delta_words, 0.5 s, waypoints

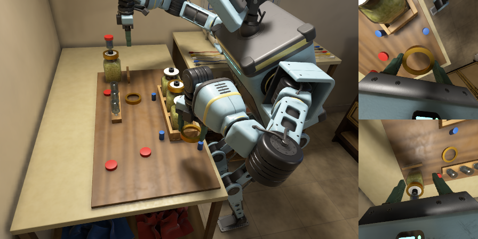R -210 500 1158, 0 100 0, 21 0 -98, 70. L 74 595 646, 0 100 -1, 84 0 -55, 74. Base. Camera 735, 3 64 77, 100 -5 0

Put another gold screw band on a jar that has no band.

R right 0 L left 30 up 87 away 144 ccw 35 close 13 B500500500
